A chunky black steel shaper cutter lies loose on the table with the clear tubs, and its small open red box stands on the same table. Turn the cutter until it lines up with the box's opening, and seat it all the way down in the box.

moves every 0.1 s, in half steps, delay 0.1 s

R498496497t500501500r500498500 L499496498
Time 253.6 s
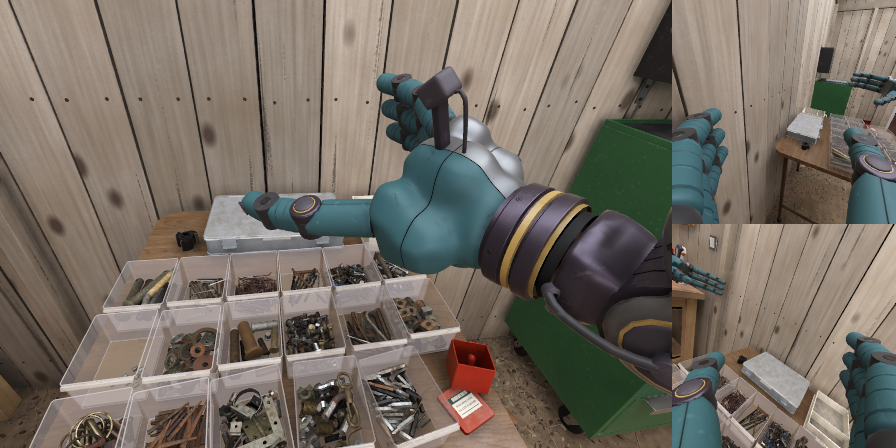C534 R504539351440508580573464558202t500381732i537616735m500616735r463616735e524426271 L333545384584507553553492416202t500620732i537383734m500383734r463383734e218439308

Rt500492496r500497500
R499496498t500513505r500485505
Rt500522508r500485504 L498498497
Rt500522508r500485504
Rt500522507r500485504
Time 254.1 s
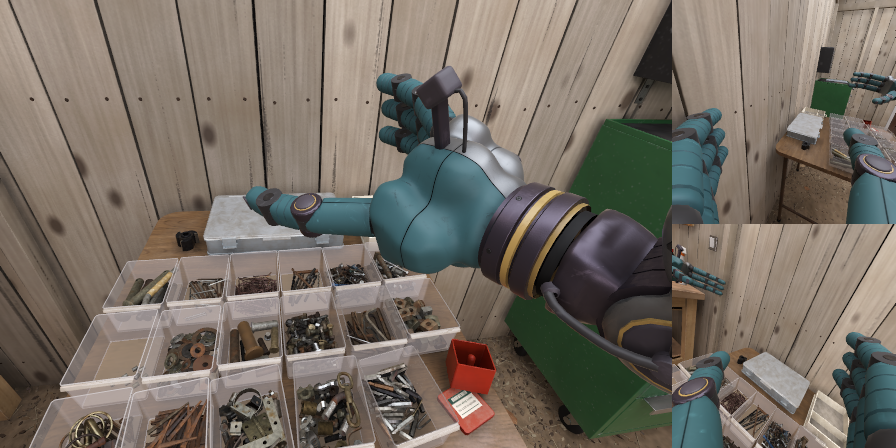C534 R504539351440508580573464558195t500393737i537616735m500616735r463602739e524426271 L333545384584507553553492416202t500620732i537383734m500383734r463383734e218439308

Rt500516504r500485503
Rt500512503r500485503
Rt500508501r500485502
Rt500507501r500485502
Rt500506500r500485501
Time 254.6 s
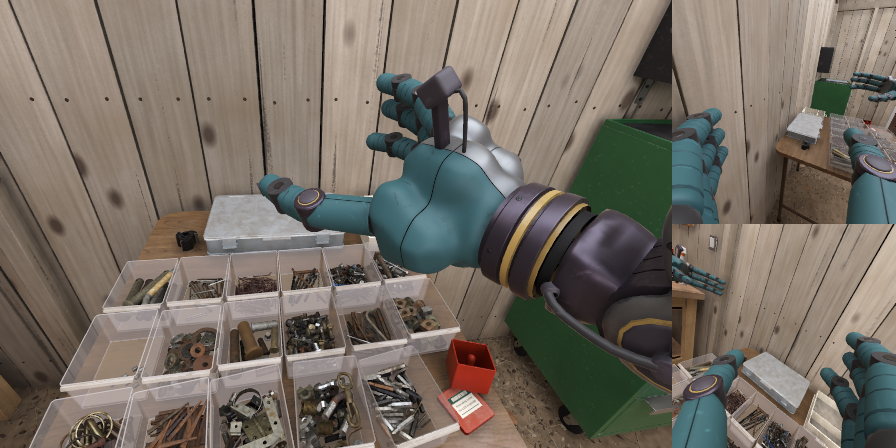C534 R504539351440508580573464558175t500413742i537616735m500616735r463580743e524426271 L333545384584507553553492416202t500620732i537383734m500383734r463383734e218439308

Rt500506500r500485501
Rt500506500r500485500
Rt500507500r500485500
Rt500507500r500485499
R498496497t500507500r500487499
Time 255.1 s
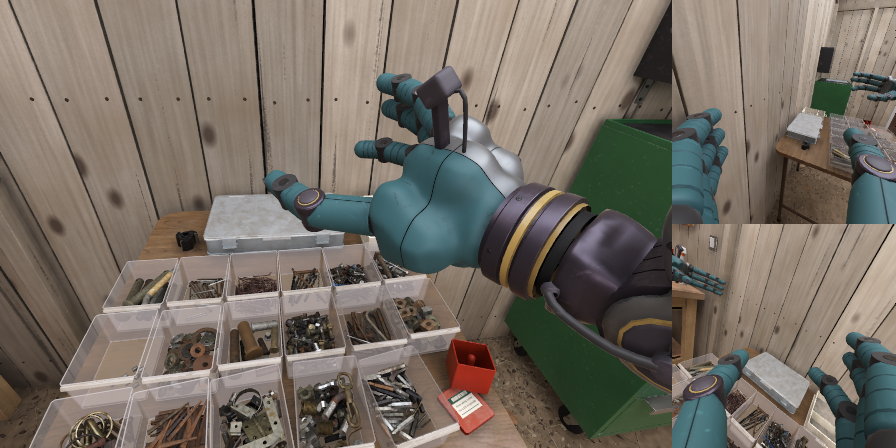C534 R504539351440508580573464558166t500422742i537616735m500616735r463557744e524426271 L333545384584507553553492416202t500620732i537383734m500383734r463383734e218439308

R496494495t500506500r500491499
R496492495t500506499r500493498
Rt500505499r500495498
Rt500505499r500496498
Rt500506499r500496498
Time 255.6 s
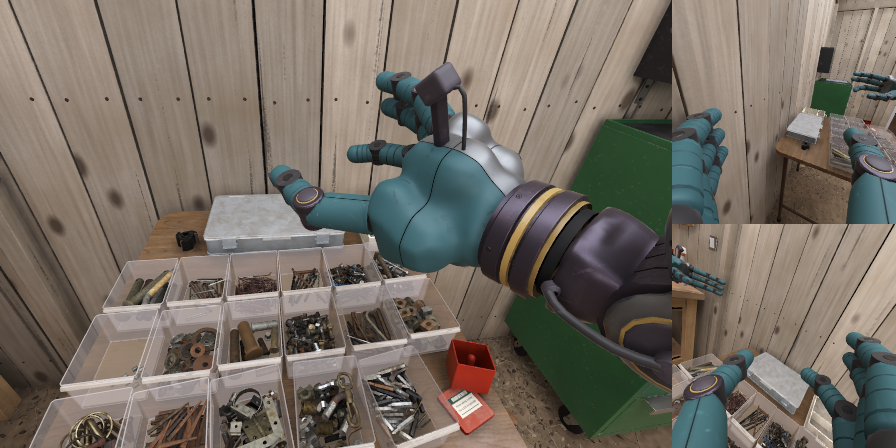C534 R503539350440508580573464558158t500431741i537616735m500616735r463543741e524426270 L333545384584507553553492416202t500620732i537383734m500383734r463383734e218439308

Rt500506499r500496498
R496496498496500501500t500506499r500496498
R493498501490500500500t500506498r500496498
R488498504483498501500t500506498r500496498
R485498510473498501500t500506498r500496498
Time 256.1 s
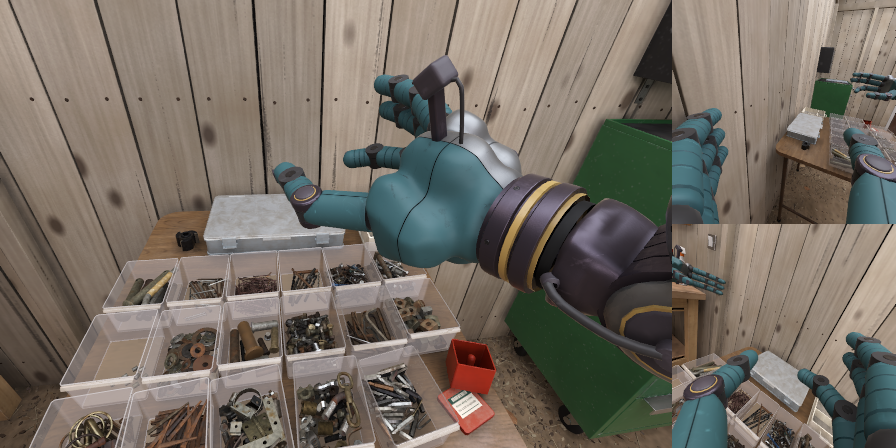C534 R502540351440513579573469561148t500440739i537616735m500616735r463536738e523422272 L333545384584507553554492416202t500620732i537383734m500383734r463383734e218439308

R480498513466498502500t500507498r500496498
R476498514460498501500t500507498r500496498
R476500514457498501500t500507497r500497498
R475500517458500498500t500507497
R474500518459500497500t500507497
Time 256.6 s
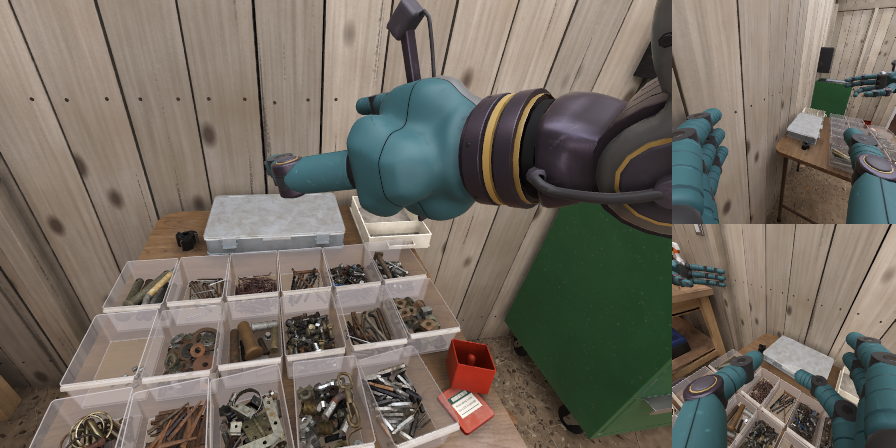C534 R497541355439536570574493567139t500449736i537616735m500616735r463531735e515407280 L333545384584507553554492416202t500620732i537383734m500383734r463383734e218439308

R472502517458502495500t500507497
R471502518459504494500t500506497
R469502519460506491500
R466504522460510491500
R462506523461512490500
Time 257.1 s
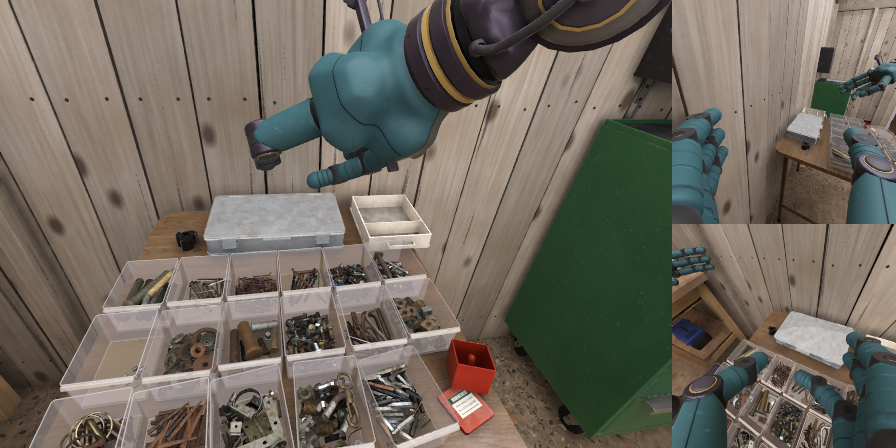C534 R490544360444563554578517561130t500458732i537616735m500616735r463531735e501389290 L333545384584507553554492416202t500620732i537383734m500383734r463383734e218439308

R459508525464514487500
R459508525466518486500
R454510526468522485500
R451514529472524484500
R445518534476528483500
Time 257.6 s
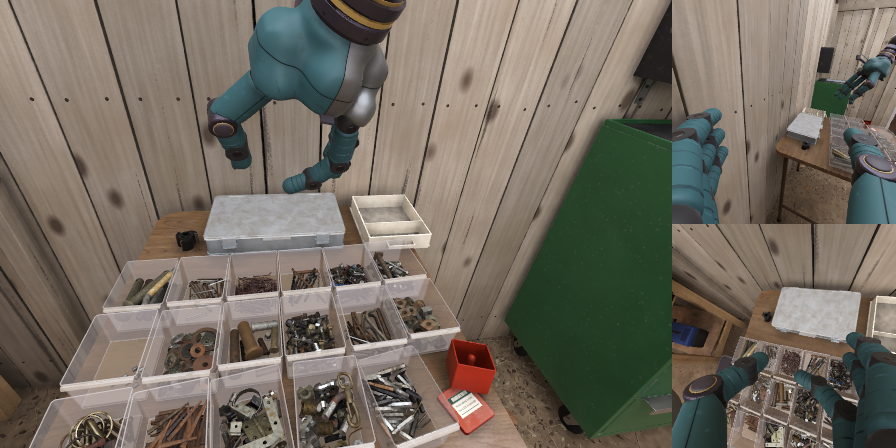C534 R479549367460583539589525538130t500458732i537616735m500616735r463531735e485376298 L333545384584507553554492416202t500620732i537383734m500383734r463383734e218439308

R441520534479530483500
R439522536482532484500
R437526537486534483500
R444524529490528485500
R455520520494520489500
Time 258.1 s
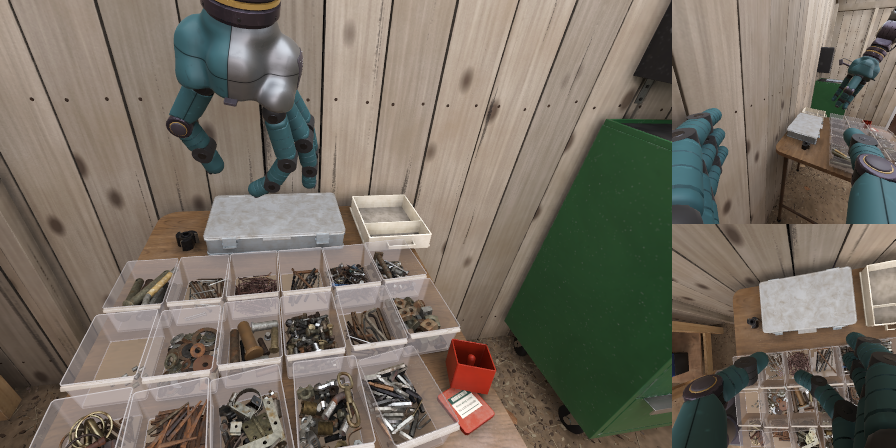C534 R464557377485594531599515504130t500458732i537617735m500617735r463531735e473371308 L333545384584507553554492416202t500620732i537383734m500383734r463383734e218439308

R464516519498516491500
R465518520498518491500e546544509
R451526534499526486500
R429538546498530481500
R422544549500532477500
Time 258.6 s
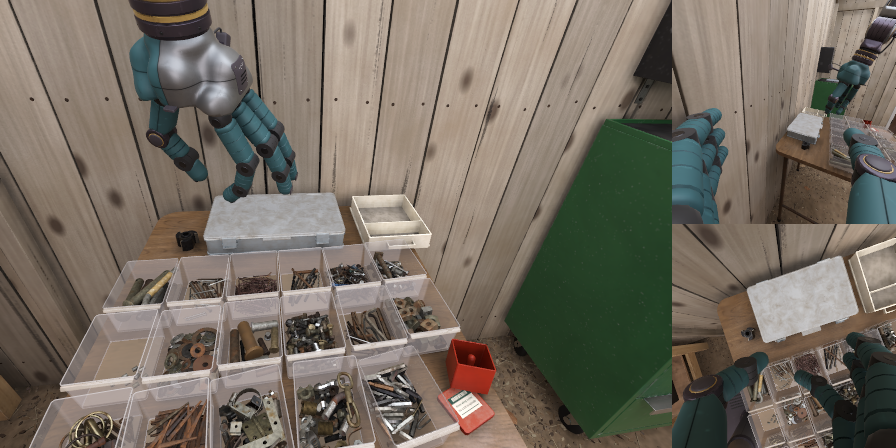C534 R453565384504596528598502482130t500458732i537617735m500617735r463531735e479381314 L333545383584507553554492416202t500620732i537383734m500383734r463383734e218439308

R423546548500532474500
R425548544502532473500
R427550543503530472500
R430548540503530472500
R436546538504530473500e392606599
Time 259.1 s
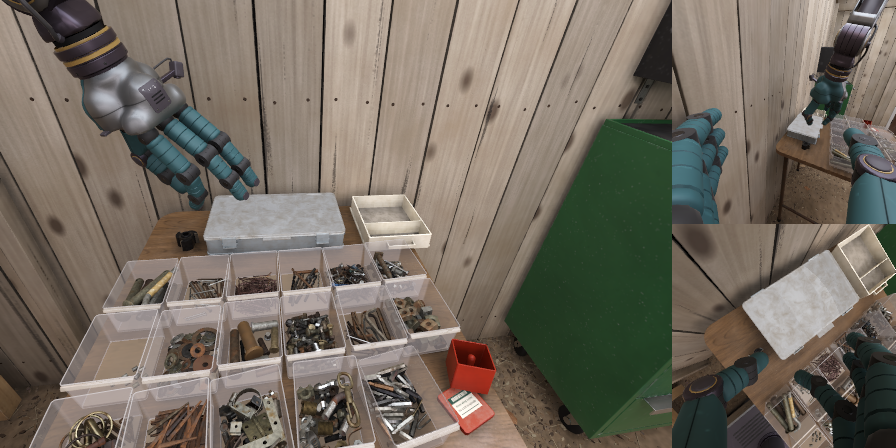C534 R434578397535591521585478453130t500458732i537617735m500617735r463531735e463404346 L333545384584507553554492416202t500620732i537383734m500383734r463383734e218439308

R445542534504528476500 L500496497
R456536525505522481500
R469524519504514486500
R483514511504508492500
R494504505505504496500
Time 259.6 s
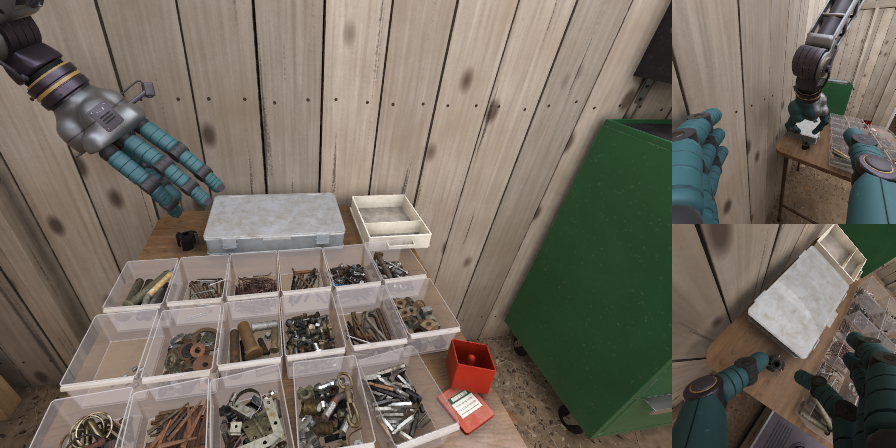C534 R422587405556582511566464434130t500458732i537617735m500617735r463531735e436428366 L333545384584507553554492416202t500620732i537383734m500383734r463383734e218439308

R498500501
hold
R502498499
hold
hold
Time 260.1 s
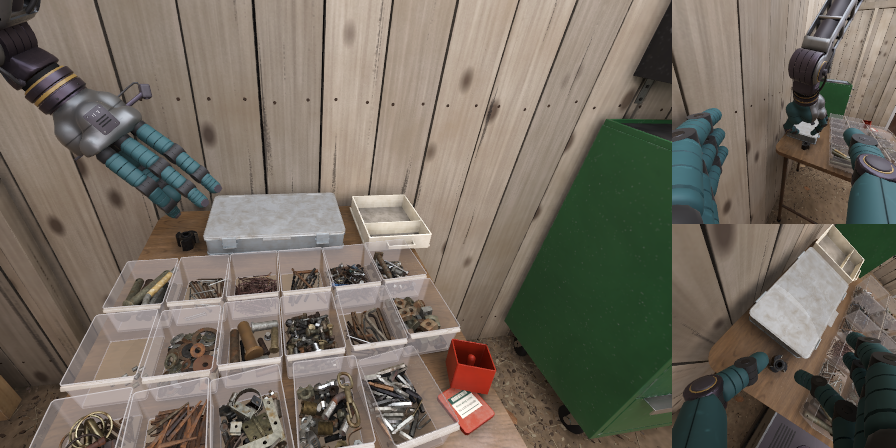C534 R422588405556582513566465433130t500458732i537617735m500617735r463531735e435428366 L333545384584507553553492416202t500620732i537383734m500383734r463383734e218439308

hold
hold
hold
R503498498
R504498499
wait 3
R503504495
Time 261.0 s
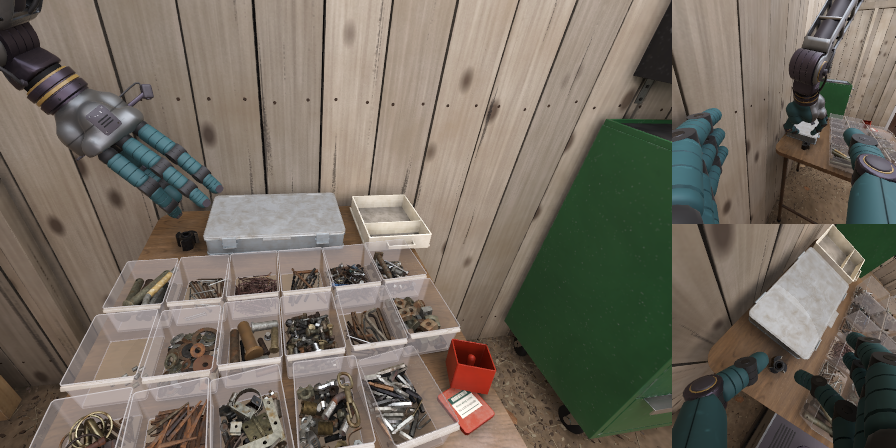C534 R422588405556582513566465433130t500458732i537617735m500617735r463531735e436428366 L333545384584507553553492416202t500620732i537383734m500383734r463383734e218439308

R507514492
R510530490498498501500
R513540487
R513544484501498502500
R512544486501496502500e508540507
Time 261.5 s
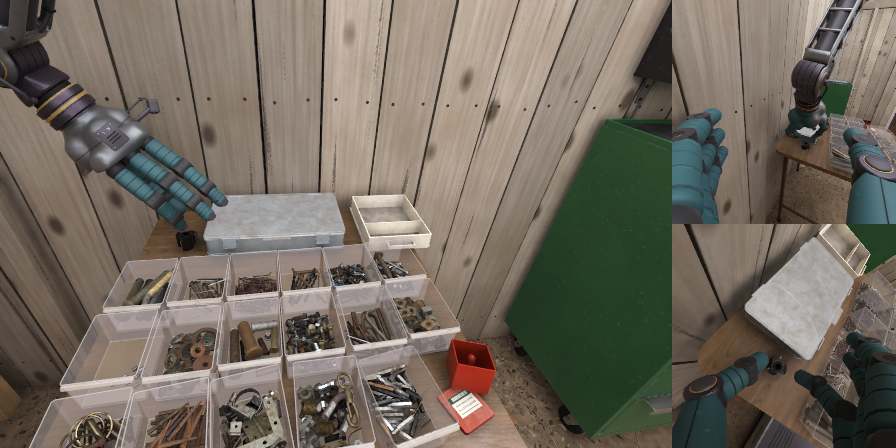C534 R425596403556582512566464434130t500458732i537617735m500617735r463531735e436432367 L333545384584507553554492416202t500620732i537383734m500383734r463383734e218439308

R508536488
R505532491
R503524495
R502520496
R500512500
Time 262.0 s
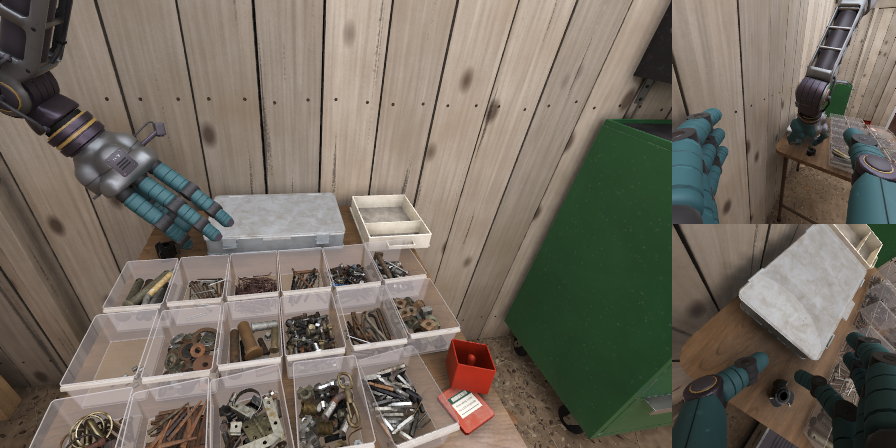C534 R426605401556582513568465435130t500458732i537617735m500617735r463531735e436441369 L333545384584507553554492416202t500620732i537383734m500383734r463383734e218439308

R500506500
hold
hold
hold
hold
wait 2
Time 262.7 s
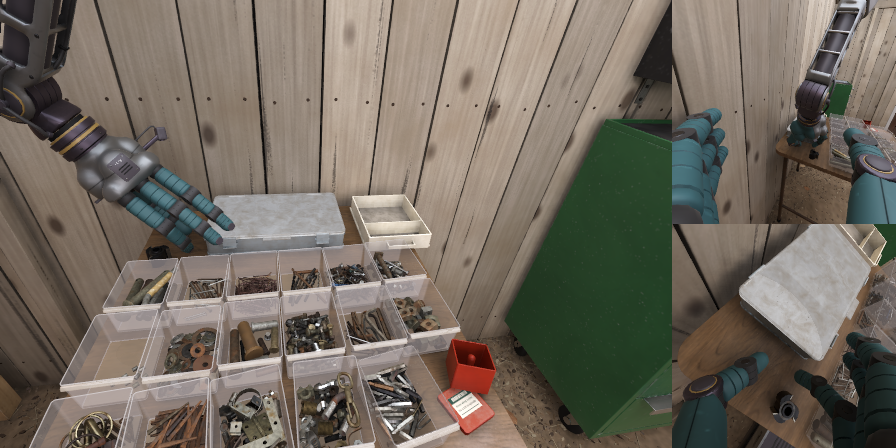C534 R426607401555582513568465435130t500458732i537617735m500617735r463531735e436442369 L333545384584507553553492416202t500620732i537383734m500383734r463383734e218439308

hold
R499490496
R495480494
R493470491500498500500
R490464487500494500500
R488468484500486500500
R488478484502478499500
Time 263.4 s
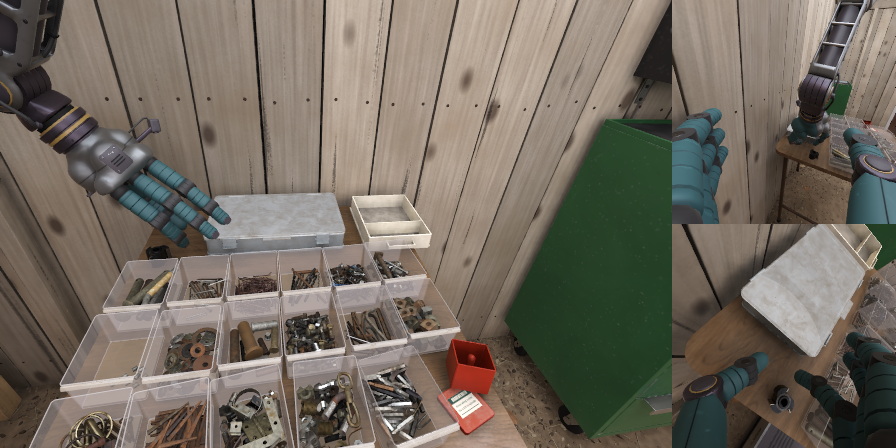C534 R424602400555582515569465437130t500458732i537617735m500617735r463531735e436437368 L333545384585507553553492416202t500620732i537383734m500383734r463383734e218439308

R489490483500472497500
R488496482500468497500e496498501
R489498480503464498500
R491498482502464499500
R488498482502464499500
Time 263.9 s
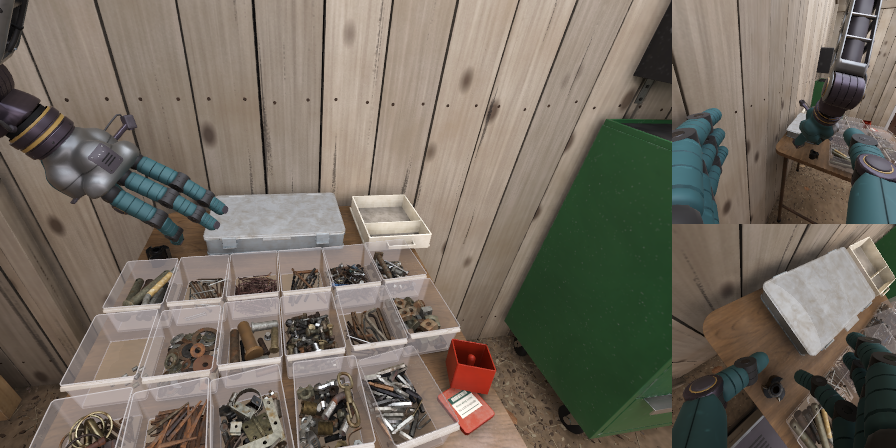C534 R421599396549581531584465458130t500458732i537617735m500617735r463531735e435433368 L333545384585507553553492416202t500620732i537383734m500383734r463383734e218439308

R491496482502466499500
R491498482502466499500
R492498483502464499500
R491498482502464499500
R491498482502464499500e516506498
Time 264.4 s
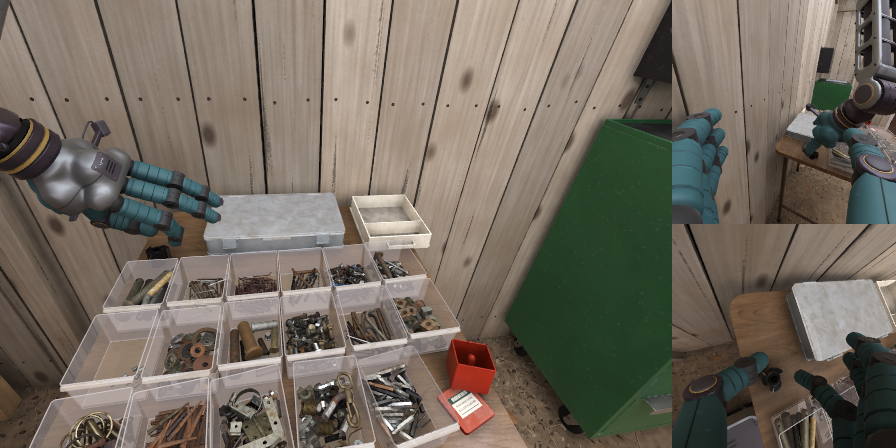C534 R417599392536580548593464490130t500458732i537617735m500617735r463531735e435431367 L333545384585507553553492416202t500620732i537383734m500383734r463383734e218439308

R492498483502466499500
R490498485502466499500
R490500485502468499500
R492504486502472499500
R494510489500480500500
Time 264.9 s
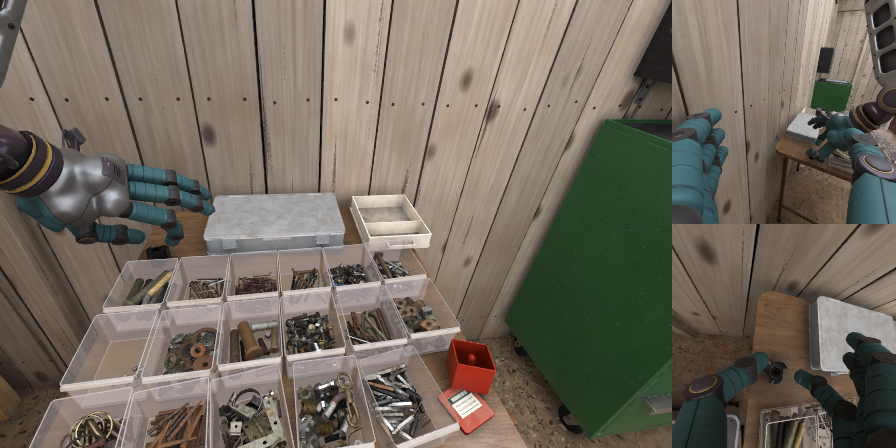C534 R413599389519579558590463521130t500458732i537617735m500617735r463531735e439432366 L333545384585507553553492416202t500620732i537383734m500383734r463383734e218439308

R499518493500488500500
R500524497
R502524499
R502516499
R500510497
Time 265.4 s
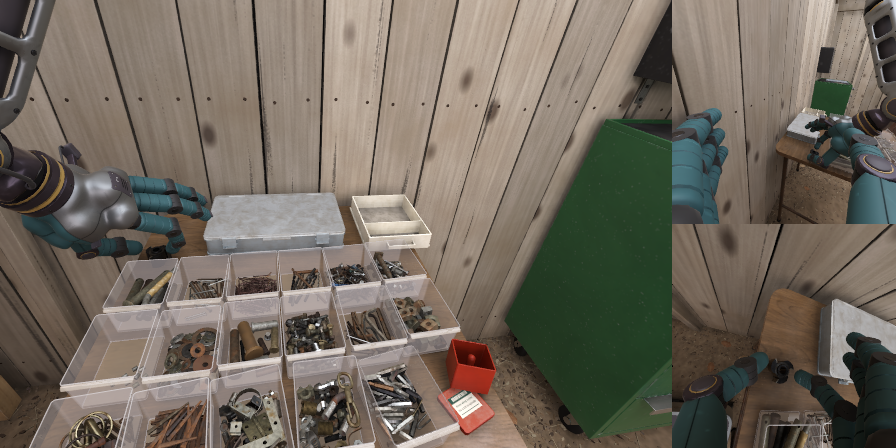C534 R412605388513579560587462530130t500458732i537617735m500617735r463531735e440438367 L333545384584507553553492416202t500620732i537383734m500383734r463383734e218439308

hold
hold
hold
hold
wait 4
Rt500511500r500495500
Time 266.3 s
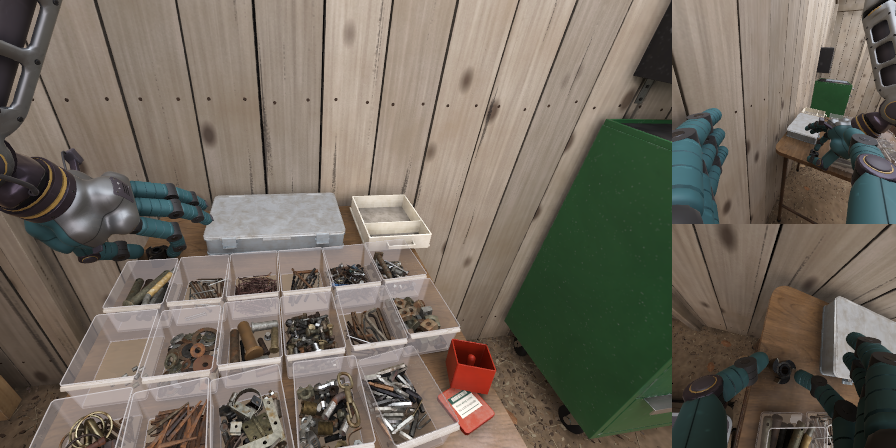C534 R412607387513579560588462530130t500458732i537617735m500617735r463531735e440440367 L333545384584507553553492416202t500620732i537383734m500383734r463383734e218439308

hold
Rt500509500
Rr500498500
hold
Rt500503499
Rt500504499
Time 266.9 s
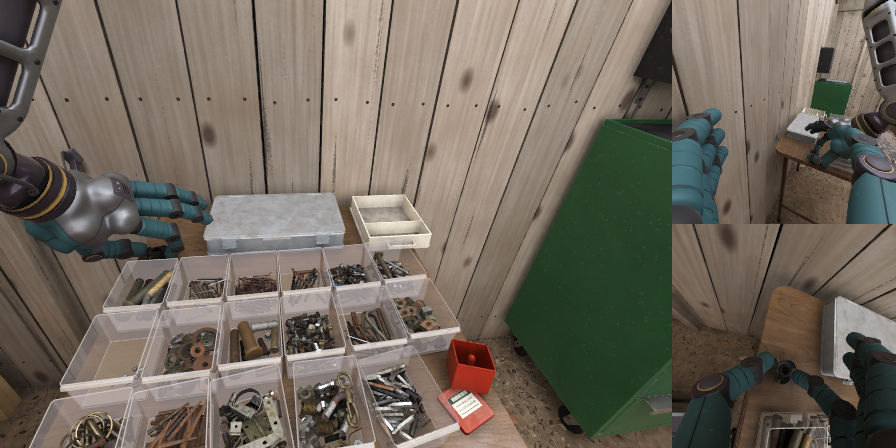C534 R412607387513579560588462530120t500468732i537617735m500617735r463526735e440440367 L333545384584507553553492416202t500620732i537383734m500383734r463383734e218439308

Rt500505499
hold
Rt500503499
Rt500500499
Rt500497500
Rt500495501r500494501
Rr500489497
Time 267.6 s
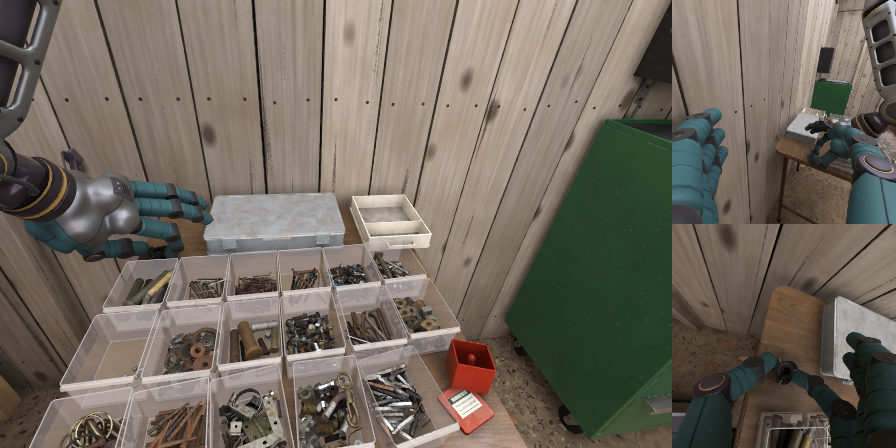C534 R412607387513579560588462530117t500472731i537617735m500617735r463526735e440440367 L333545384584507553553492416202t500620732i537383734m500383734r463383734e218439308

Rt500498501r500488496
Rr500486495
Rt500502500r500487495
Rt500504500r500487495
Rt500507499
